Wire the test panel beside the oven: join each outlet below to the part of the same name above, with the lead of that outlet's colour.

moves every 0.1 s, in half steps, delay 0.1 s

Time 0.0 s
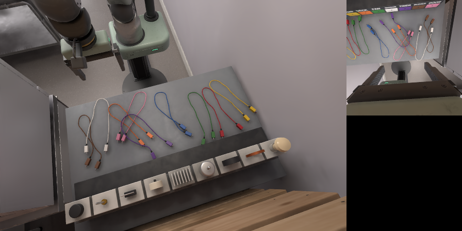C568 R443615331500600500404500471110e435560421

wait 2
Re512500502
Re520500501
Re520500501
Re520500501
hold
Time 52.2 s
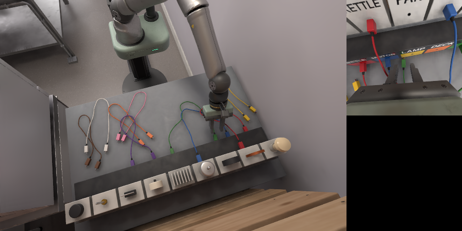C568 R544686306510585448402500481032e500595408

hold
hold
R503522492500506500500
R504542482500514500500
R504546482500512500500
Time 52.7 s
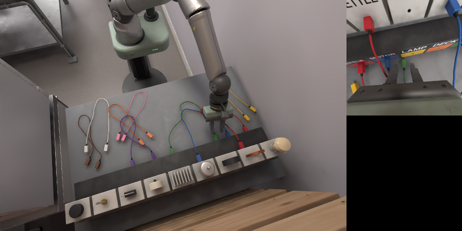C568 R544688306509585448401500483032e501597408

R502534486500506500500
R501530490500504500500
R503528494
R500514498
hold
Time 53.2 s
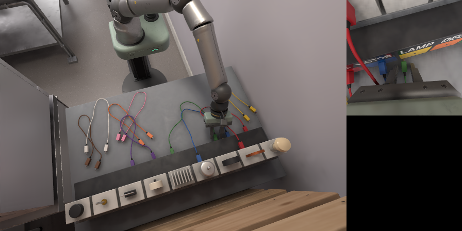C568 R545699302505585448401500490032e506606404

R500500500
R500500500500500500468
hold
hold
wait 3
R497472504500498500500
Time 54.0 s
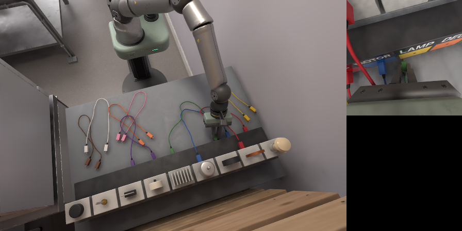C568 R545699302505585448401500490013e506606404

R495442509500496500500
R492420513500494500500
R490412511500492500500
R485412490500488500500
R481422463500484500500
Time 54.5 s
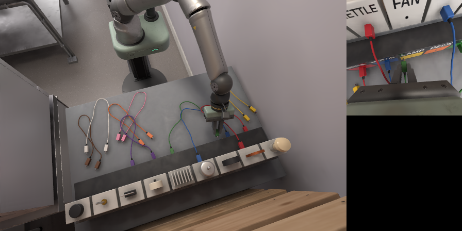C568 R544683305508585447401500485013e500596408

R482450439500482500500
R488478428500484500500
R497498435500490500500
R505502450
R505500475500498500500
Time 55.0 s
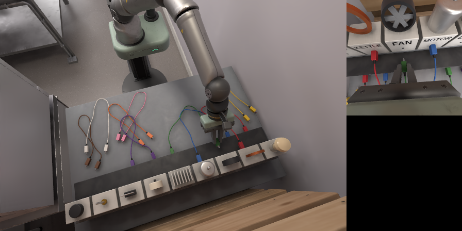C568 R540672290515585450404500472013e491596396

hold
R500500500
hold
hold
hold
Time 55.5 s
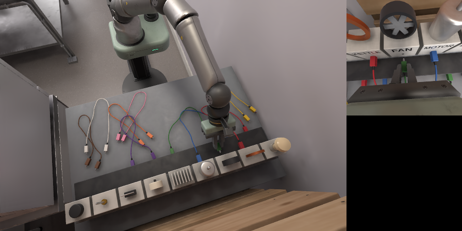C568 R541672286515585450404500471013e491598393

R503498492
R506498487
R506500485
R504500486
R504500486
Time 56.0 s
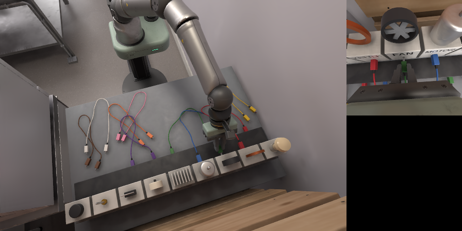C568 R542671284515585450404500471013e491601391

R504500484
R504498482498500500500
R505500480
R504500482
R504500484
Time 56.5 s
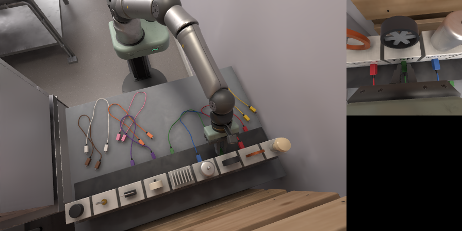C568 R543671281515585450404500471013e491605388

hold
hold
R503500490
R501500496
hold
R501500496
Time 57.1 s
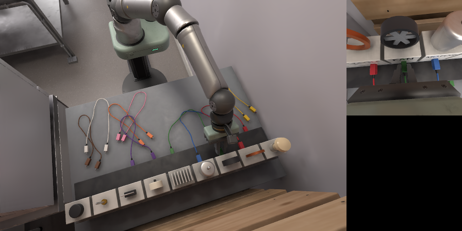C568 R543671281515585450404500471013e491605388

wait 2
R500500498
R500500502
hold
R500500502500500500519
hold
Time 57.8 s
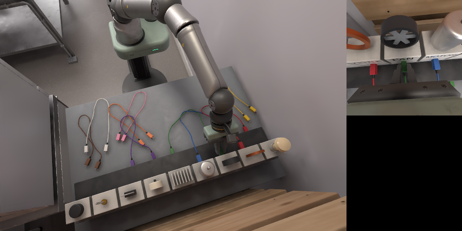C568 R543672281515585449404500471013e491604389

hold
hold
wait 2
R496480512e502482516
R498462528e500464530
R514466546500496500500e501460536
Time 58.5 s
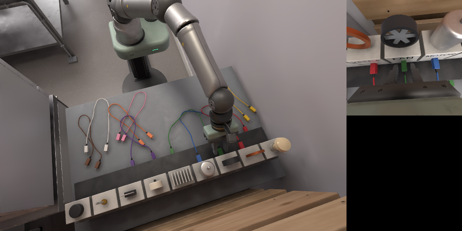C568 R542670282515585449404500471032e491602390

R533488557500490500500e507468539
R552506566500488500500
R563514571500486500500
R567516574502486500500
R567514574502486500500
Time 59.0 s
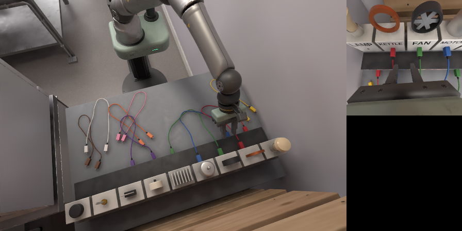C568 R553667298520585450407500462032e494594401

R569512574500486500500
R569512574500486500500
R565518573500486500500
R563530569500486500500
R554550560500488500500
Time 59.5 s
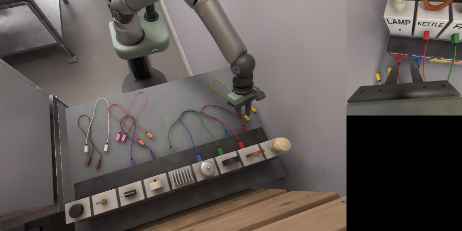C568 R571671319526585454413500450032e500593411

R544564548500490500500
R530560532500492500500
R517546521500494500500
R507526509
R502508502
